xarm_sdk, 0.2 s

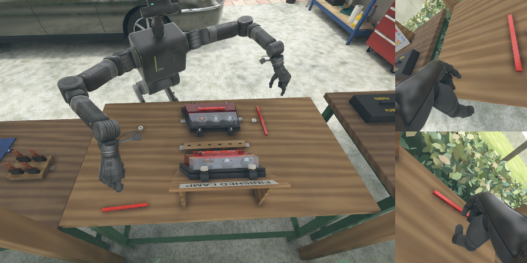R 646 -475 76, -1 -4 -100, 90 -43 1, 12, tips 18 28 106, 18 65 108, 6 44 74, -10 40 66, -21 39 60. L 574 462 74, 0 0 -100, -100 -1 0, 47, tips 15 -5 125, 15 -89 126, 6 -43 74, -10 -40 66, -21 -39 60. Base. Camera 1078 -396 783, -54 34 -77, 54 84 -1
right.set_servo_cartesian([645.7, -474.5, 76.3, 179.5, 2.1, 64.5])
right.set_gripper_position(103)
right.move_thumb(17.6, 28.0, 106.5)
right.move_index(17.8, 65.3, 107.8)
right.move_middle(6.4, 43.9, 74.0)
right.move_ring(-9.8, 40.1, 65.6)
right.move_little(-21.5, 39.0, 59.7)
left.set_servo_cartesian([573.8, 462.1, 74.1, -180.0, -0.1, -89.6])
left.set_gripper_position(414)
left.move_thumb(15.1, -4.5, 124.6)
left.move_index(15.1, -89.2, 125.8)
left.move_middle(5.9, -43.5, 74.0)
left.move_ring(-9.6, -39.9, 66.1)
left.move_little(-21.0, -39.3, 59.7)
base.move(0.0, 0.0, 0.0)

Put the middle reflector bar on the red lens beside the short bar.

right.set_servo_cartesian([662.8, -533.4, 59.1, 179.6, 2.2, 64.5])
right.set_gripper_position(102)
right.move_thumb(17.5, 27.9, 106.5)
right.move_index(17.8, 65.3, 107.7)
right.move_middle(6.4, 44.2, 74.0)
right.move_ring(-9.8, 39.8, 66.1)
right.move_little(-21.6, 38.9, 59.4)
left.set_servo_cartesian([573.4, 462.2, 73.1, -180.0, -0.1, -89.6])
left.move_thumb(15.3, -4.6, 124.6)
left.move_index(15.1, -89.4, 125.8)
left.move_middle(5.7, -43.5, 74.1)
left.move_ring(-9.7, -39.9, 65.9)
left.move_little(-20.7, -39.3, 59.7)
base.move(-0.2, 0.1, 0.0)
